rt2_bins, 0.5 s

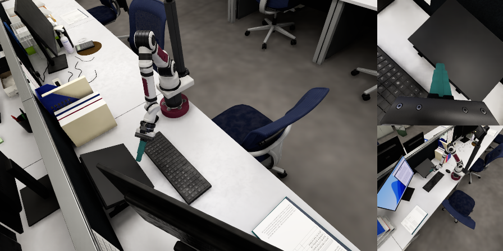R 260 -356 111, 30 -66 -69, -77 -59 23, 0. Camera 932 -444 1010, -57 32 -76, 59 80 -11

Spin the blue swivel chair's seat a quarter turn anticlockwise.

0 188 208 168 119 118 174 255
